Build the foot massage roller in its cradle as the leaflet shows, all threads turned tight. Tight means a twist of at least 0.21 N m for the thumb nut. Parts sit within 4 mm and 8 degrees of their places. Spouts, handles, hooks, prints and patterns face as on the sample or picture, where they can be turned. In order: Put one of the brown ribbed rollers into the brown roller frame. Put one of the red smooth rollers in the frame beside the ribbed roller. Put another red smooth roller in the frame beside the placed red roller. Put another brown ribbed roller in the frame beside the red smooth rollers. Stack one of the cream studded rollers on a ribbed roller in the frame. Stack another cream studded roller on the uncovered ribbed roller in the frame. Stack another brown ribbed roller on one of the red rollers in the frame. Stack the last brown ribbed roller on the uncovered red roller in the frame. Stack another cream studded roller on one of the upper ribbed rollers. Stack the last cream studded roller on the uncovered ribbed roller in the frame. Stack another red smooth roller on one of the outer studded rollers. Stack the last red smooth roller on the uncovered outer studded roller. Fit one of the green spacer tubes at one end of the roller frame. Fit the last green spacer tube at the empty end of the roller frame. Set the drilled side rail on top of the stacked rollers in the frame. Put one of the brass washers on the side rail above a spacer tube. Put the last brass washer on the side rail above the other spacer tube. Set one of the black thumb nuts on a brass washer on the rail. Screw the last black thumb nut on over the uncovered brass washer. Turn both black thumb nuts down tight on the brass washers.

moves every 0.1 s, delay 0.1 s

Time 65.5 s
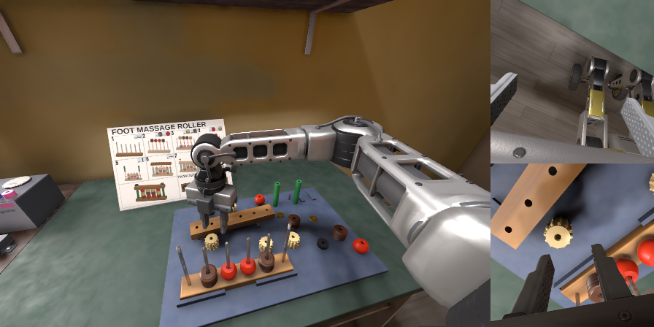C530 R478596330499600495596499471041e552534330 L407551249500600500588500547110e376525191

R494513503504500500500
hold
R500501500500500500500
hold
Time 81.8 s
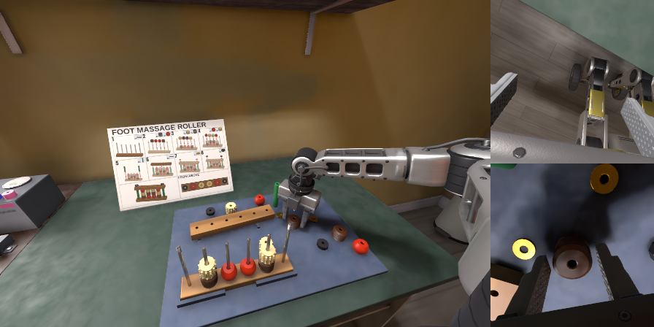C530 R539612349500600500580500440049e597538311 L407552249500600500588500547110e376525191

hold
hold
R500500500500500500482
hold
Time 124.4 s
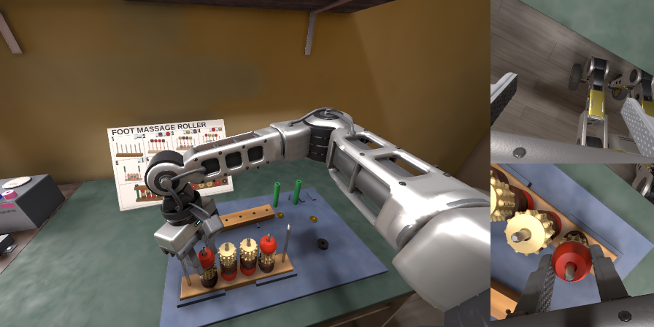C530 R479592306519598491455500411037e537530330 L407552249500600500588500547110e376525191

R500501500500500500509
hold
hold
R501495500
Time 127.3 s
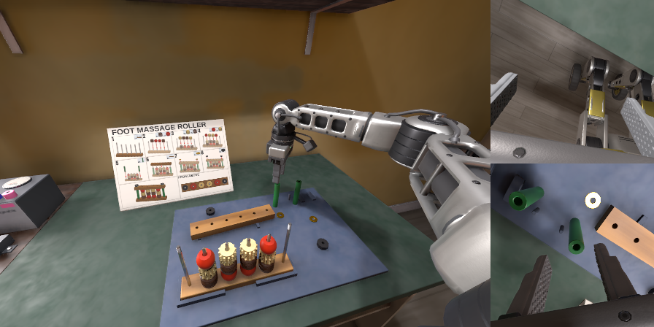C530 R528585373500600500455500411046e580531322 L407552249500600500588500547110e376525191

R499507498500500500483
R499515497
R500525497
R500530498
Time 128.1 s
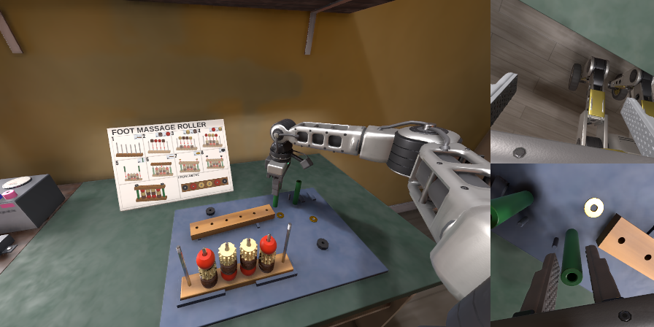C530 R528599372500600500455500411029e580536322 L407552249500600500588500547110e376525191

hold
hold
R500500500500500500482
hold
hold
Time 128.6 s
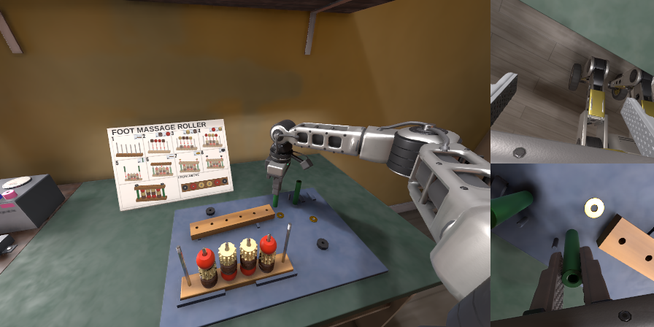C530 R528599372500600500455500411018e580536322 L407552249500600500588500547110e376525191

hold
R500499500500500500493
R500494500500500500504
R499486499
R495474494
R489465487e501485499
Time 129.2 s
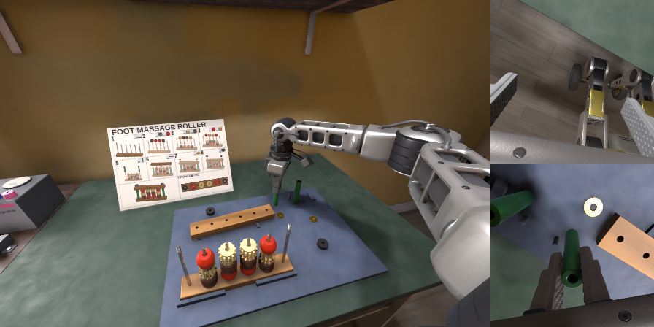C530 R527596371500600500455500411018e580535322 L407552249500600500588500547110e376525191

R480465477
R472471468
R469475464
R468476464
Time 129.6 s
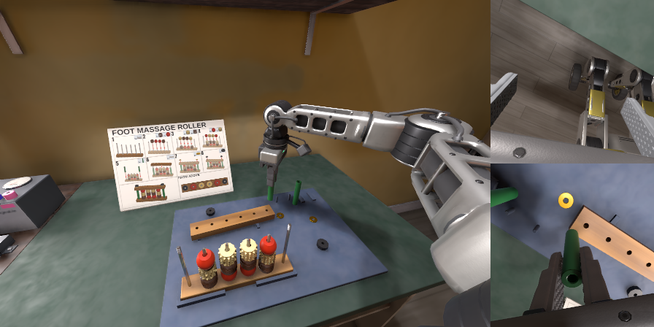C530 R519583362500600500455500411018e580530322 L407552249500600500588500547110e376525191

R468476463
R468476463
R469477463e481485505
R468476463
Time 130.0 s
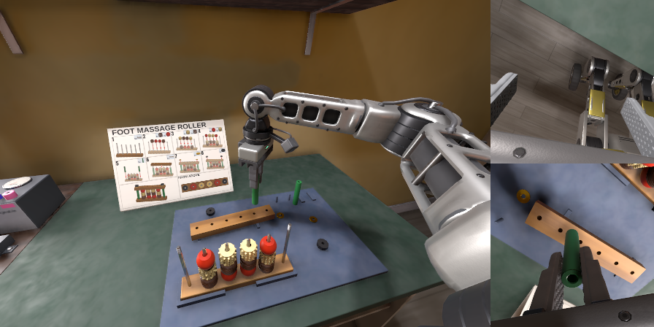C530 R505572346500600500455500411018e574526325 L407552249500600500588500547110e376525191

R468476463
R468476463
R469477463
R469476464
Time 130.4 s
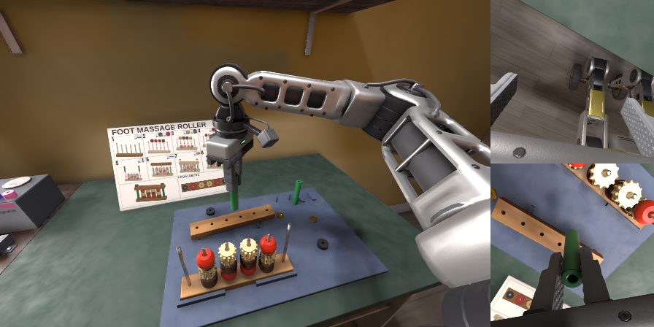C530 R491562330500600500455500411018e562518327 L407552249500600500588500547110e376525191

R468476464
R468477464e464479495
R469479464
R472482467
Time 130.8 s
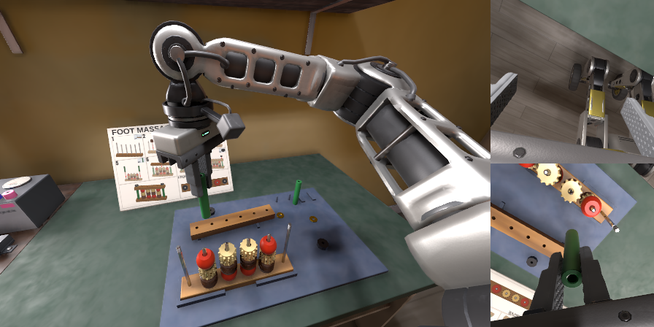C530 R478551314500600500455500411018e547510326 L407552249500600500588500547110e376525191

R479491475
R487500485
R494503493
hold
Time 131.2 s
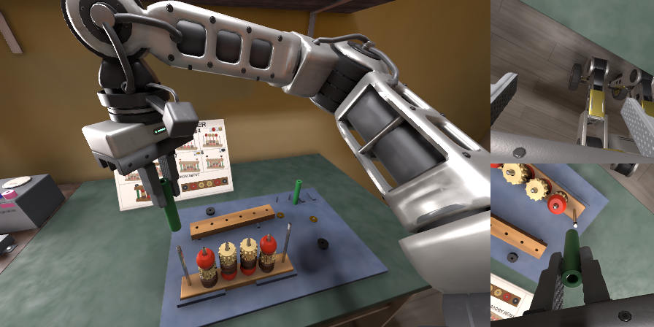C530 R468547303500600500455500411018e535506324 L407551249500600500588500547110e376525191

hold
R500500501
R500501501
R500507500
R500514500
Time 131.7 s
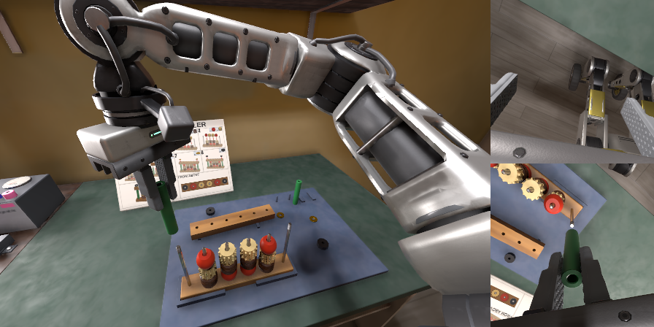C530 R468548303500600500455500411018e535506324 L407551249500600500588500547110e376525191

R500523500
R501529500
R501527500
R500524500
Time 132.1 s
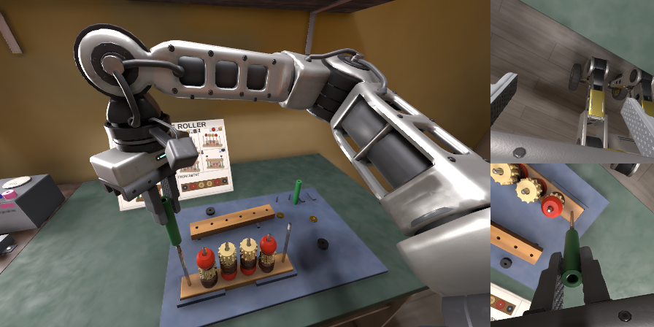C530 R468556303500600500455500411018e536510325 L407551249500600500588500547110e376525191

R500531500
R500541501
R500547500
R500549500e497522504
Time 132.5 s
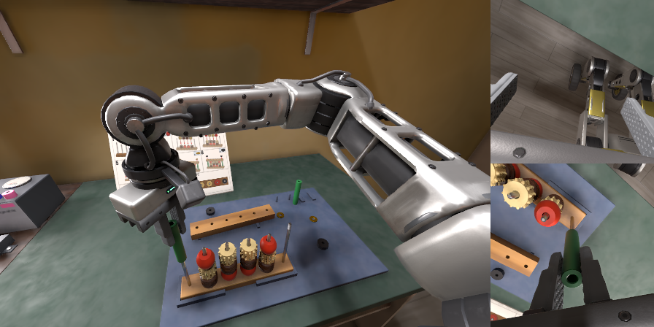C530 R468573303500600500455500411018e535520328 L407551249500600500588500547110e376525191

R500545500e498519503
R500538500
R500526500
R500514500
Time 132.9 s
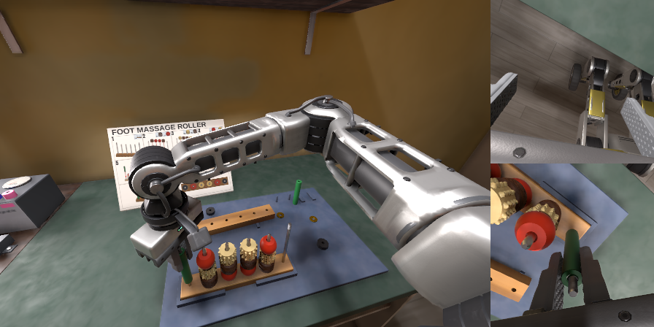C530 R468590303500600500455500411018e534526329 L407552249500600500588500547110e376525191

R500506500
hold
hold
R500500500
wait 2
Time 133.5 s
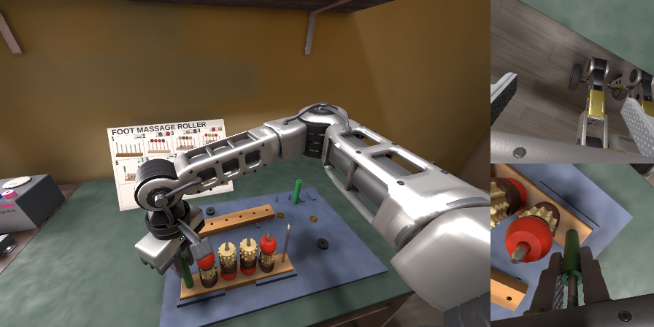C530 R468594303500600500455500411018e534528329 L407551249500600500588500547110e376525191

hold
R500500500500500500510
R500500500500500500508
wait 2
R500497500
R500491500
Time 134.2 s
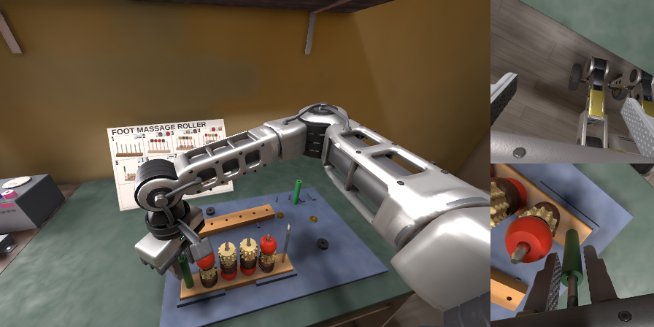C530 R468594303500600500455500411026e534528329 L407551249500600500588500547110e376525191

R500481501
R500467501
R502459502
R508460507
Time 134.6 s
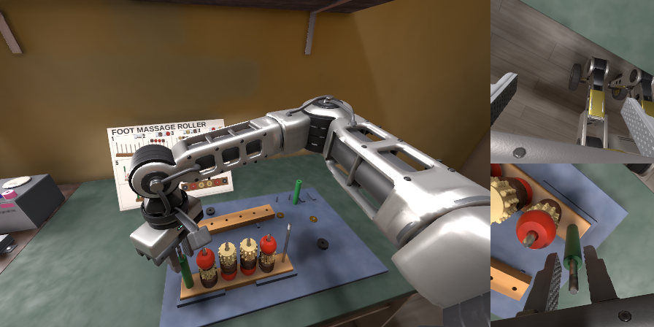C530 R468583303500600500455500411026e536521328 L407551249500600500588500547110e376525191

R516469515
R527484525
R535496533
R538503536
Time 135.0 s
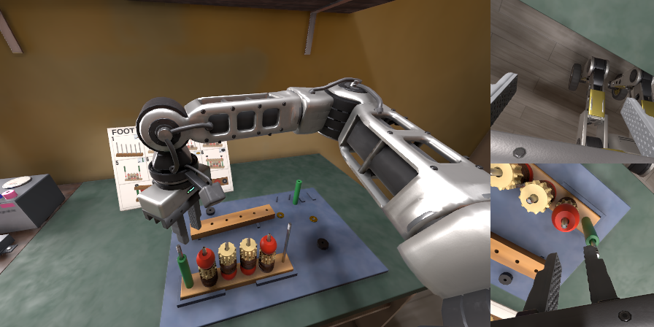C530 R475572310500600500455500411026e544519329 L407552249500600500588500547110e376525191

R538505536
R538506536e541506494
R538506536e538505492
R538505536
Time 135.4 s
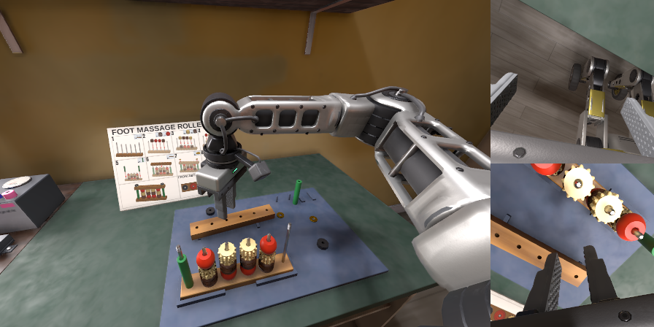C530 R493574327499600500455500411026e568522326 L407551249500600500588500547110e376524191

R538506536
R538506536
R538505536
R538505536
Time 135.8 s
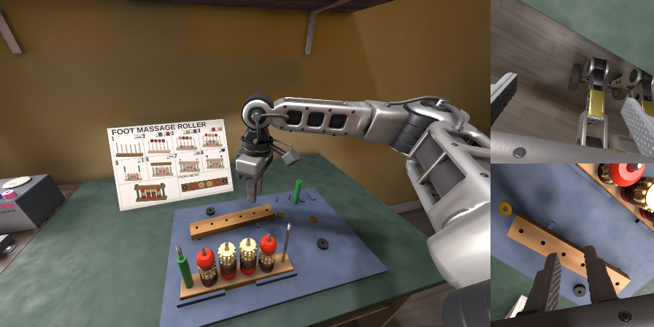C530 R508576341500600500455499411026e578526323 L407552249500600500588500547110e376525191

R538505536
R538506536
R538505536
R538505535e508500495
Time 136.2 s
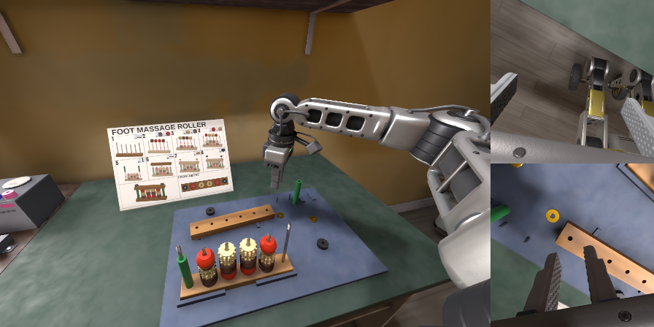C530 R525579356500600500455499411026e586529319 L407552249500600500588500547110e376525191

R537506535
R535508533
R529511528
R519512518
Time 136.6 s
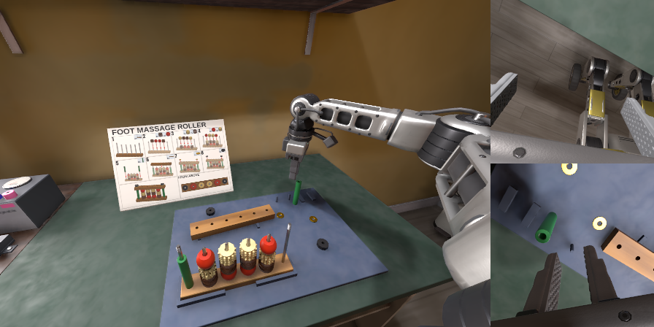C530 R543582373500600500455499411026e589530317 L407552249500600500588500547110e376525191

R509510509
R503505504
hold
hold
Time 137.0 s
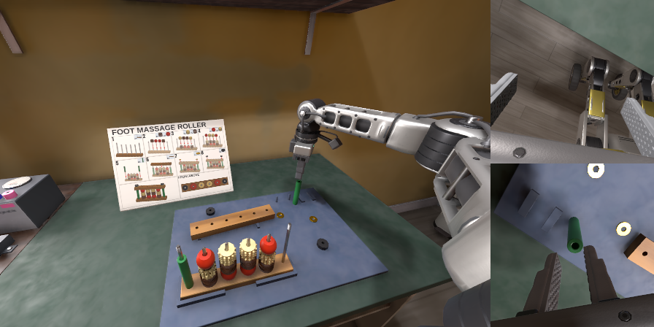C530 R547586376500600500455500411026e588531317 L407552249500600500588500547110e376525191

R500507498500500500504
R500515497
R501524496
R500530497
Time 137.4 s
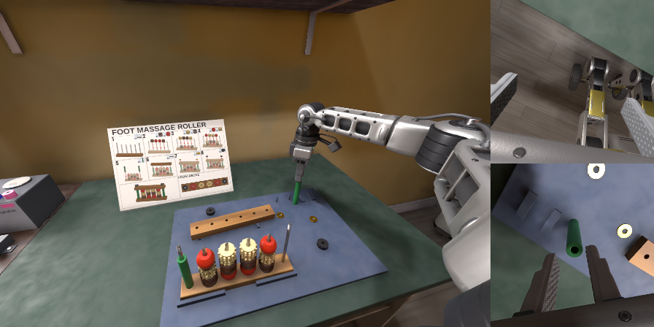C530 R547589376500600500455500411030e589532317 L407552249500600500588500547110e376525191

R500525498
R500516500
R500507500
hold
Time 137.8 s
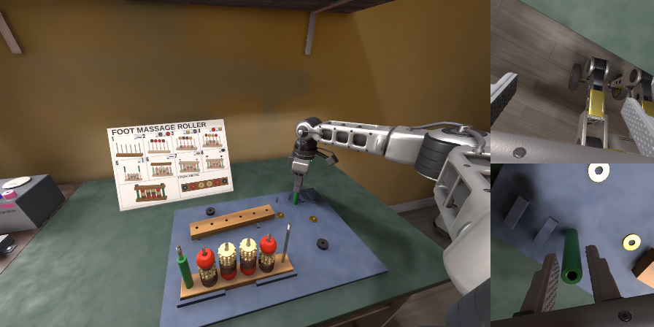C530 R547599375500600500455500411030e589535317 L407552249500600500588500547110e376525191

hold
hold
R500500500500501500482
hold
hold
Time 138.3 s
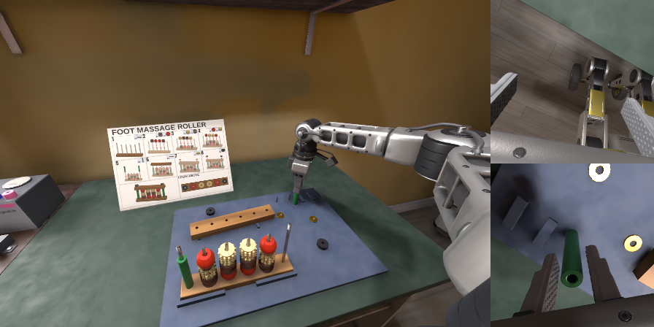C530 R547599375500600500454500411018e589535317 L407552249500600500588500547110e376525191

hold
R500496500
R500489500500499500493
R498478496500499500504
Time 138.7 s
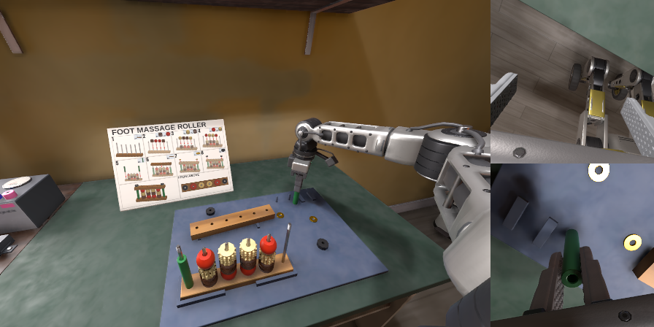C530 R547598375500600500454500411018e589535317 L407552249500600500588500547110e376525191

R495467489
R492462479
R489463469
R486467462e511489490
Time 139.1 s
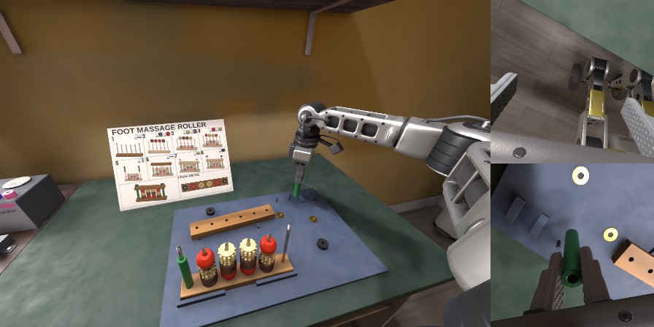C530 R544584368500600500455500411018e592532315 L407552249500600500588500547110e376525191

R484469460
R484469459
R484469459
R484470459
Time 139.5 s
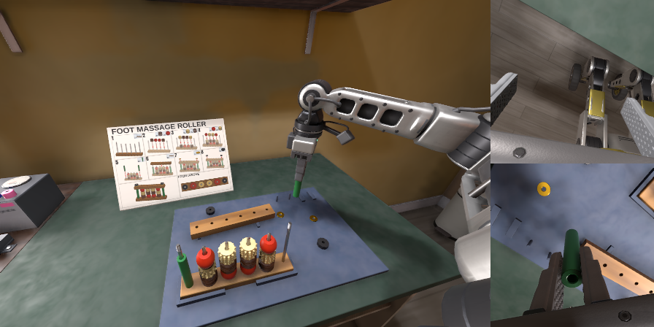C530 R537568349500600500455500411018e596527311 L407551249500600500588500547110e376524191

R484470459
R484469459
R484469459
R484470459
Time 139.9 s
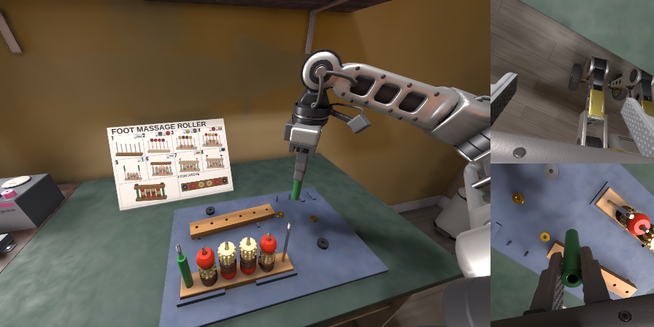C530 R531556333500600501455500411018e596524311 L407551249500600500588500547110e376524191

R484473460
R486481467
R490492477
R494499486499501500500
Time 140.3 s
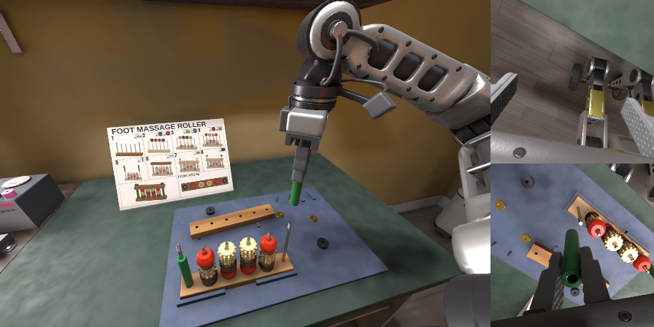C530 R525547318500600501455500411018e592518313 L407551249500600500588500547110e376524191

hold
R499500499500500500500
hold
R500500500
R500503500
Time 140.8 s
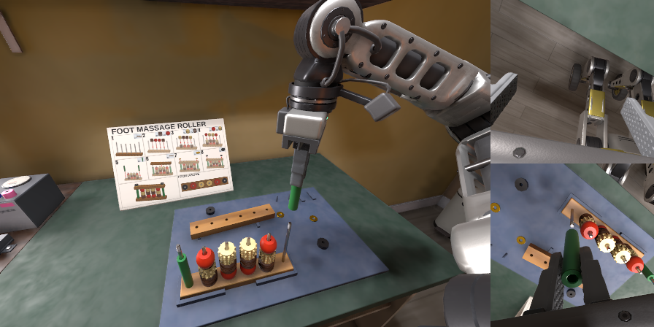C530 R524547316500600500454500411018e591517313 L407551249500600500588500547110e376524191

R500510500
R500519500
R500527501
R501529501e507508497
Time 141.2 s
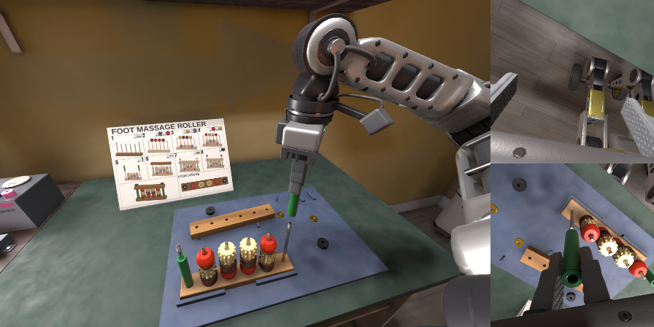C530 R524552316500600500455500411018e592519313 L407551249500600500588500547110e376524191

R501525500
R500527500
R500536500
R500544500
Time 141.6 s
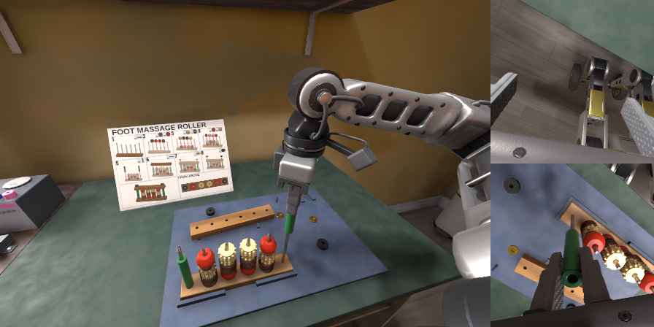C530 R524566316500600500454500411018e594524312 L407552249500600500588500547110e376525191

R500549500
R500547500
R500541500
R500531500
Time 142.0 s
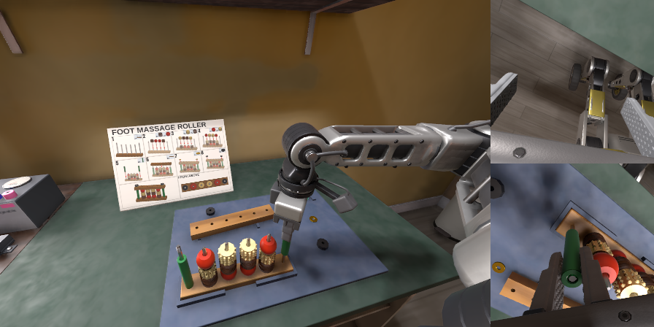C530 R524586316500600500455500411018e595530312 L407552249500600500588500547110e376525191

R500520500
R500510500
hold
R500501500
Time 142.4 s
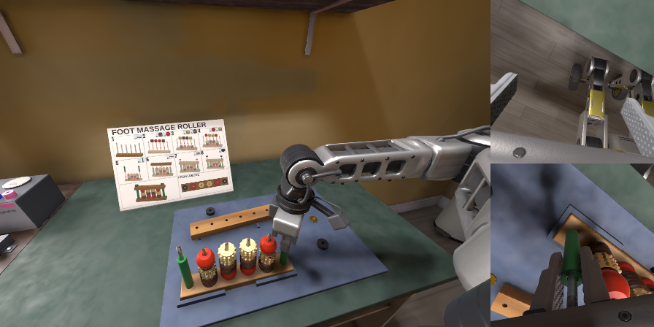C530 R524594316500600500455500411018e595533312 L407552249500600500588500547110e376525191

hold
hold
R500500500
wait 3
R500500500500500500510
R500500500500500500508
hold
hold
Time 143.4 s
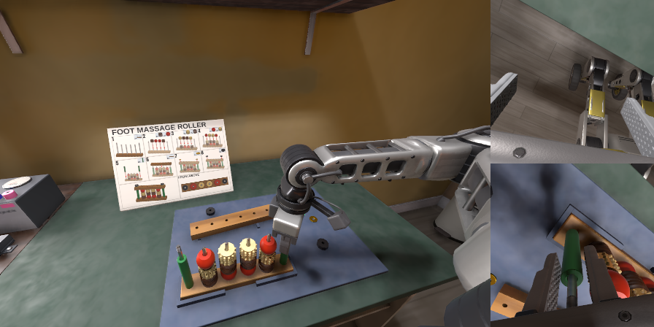C530 R524594316500600500455500411026e595533312 L407552249500600500588500547110e376525191

R500497500
R500491500
R500480500
R499465500
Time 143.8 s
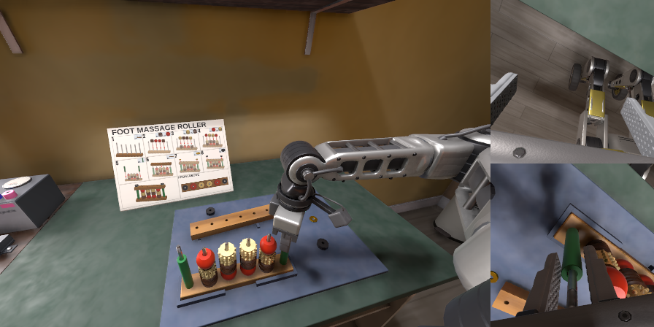C530 R524591316500600500455500411026e595533312 L407552249500600500588500547110e376525191

R498458502500498500500
R493462508500495500500
R486475514500491500500
R479494521499486499500
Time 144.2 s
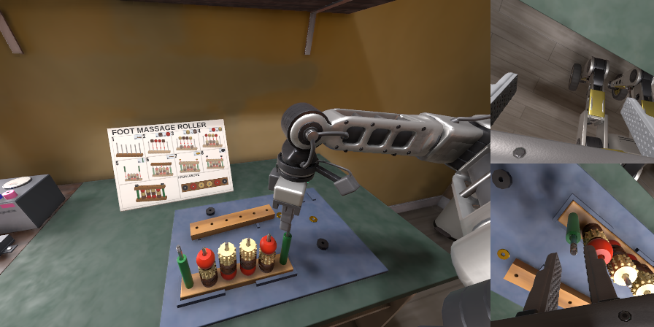C530 R521575318500600501459500409026e594529313 L407552249500600500588500547110e376525191

R474510526499483500500e474496517
R472521528500482500500e472501517
R473524529501481500500
R473526529501481500500
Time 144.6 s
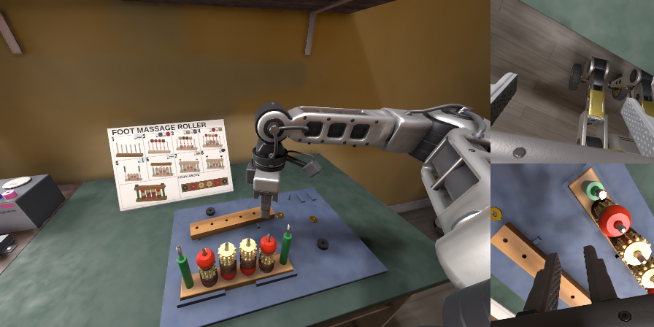C530 R509581331501600499487500401026e580528322 L407552249500600500588500547110e376525191

R472526529501481501500
R472527528500481501500
R473528528500482500500
R475529527501483500500
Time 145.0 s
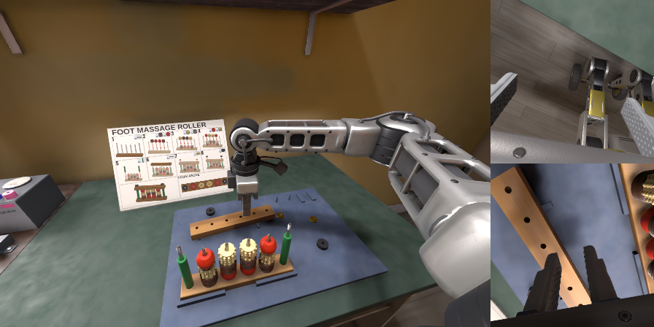C530 R499591342500600499512499401026e570532326 L407552249500600500588500547110e376525191

R478527522501485501500
R486522514501490501500
R493516508
R498508503500499500500
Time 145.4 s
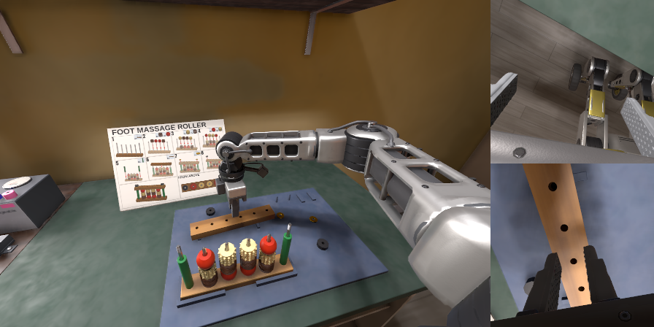C530 R491601350500600500530500405026e560537329 L407552249500600500588500547110e376525191

hold
hold
R500505500500500500532
R500512501
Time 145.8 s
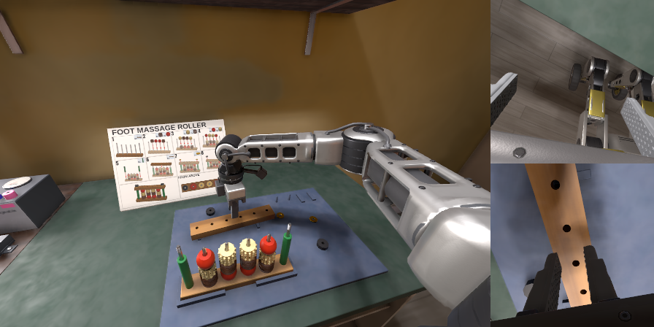C530 R491603350500600500530500405043e558538329 L407552249500600500588500547110e376525191

R500521500
R500524500
R500520500e498504500
R500513500e498503500
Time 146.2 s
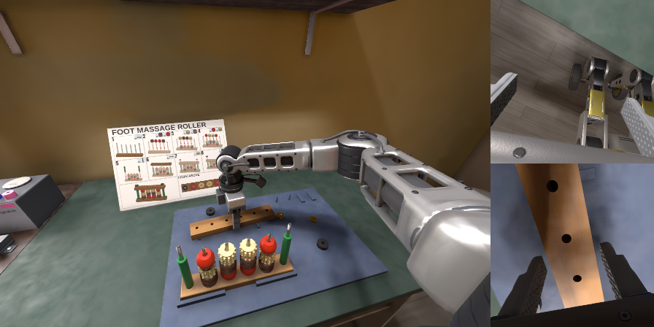C530 R491612350501600499530499405058e557541329 L407552249500600500588500547110e376525191

R500505500e502502499
Re500499500
hold
hold
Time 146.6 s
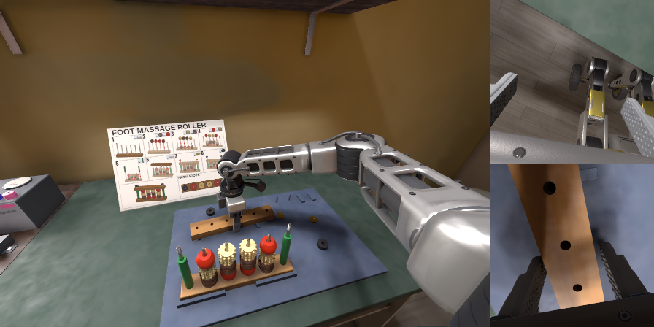C530 R491614350500600500530500405058e557542329 L407552249500600500588500547110e376525191

R500500500500500501479
hold
hold
hold
R500499500500500500500
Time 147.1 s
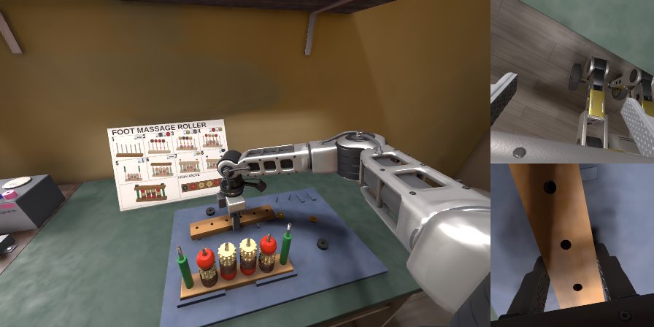C530 R491613350500600500530500405046e557541329 L407552249500600500588500547110e376525191

R500494500
R500485498
R501472491500501500500
R502461482
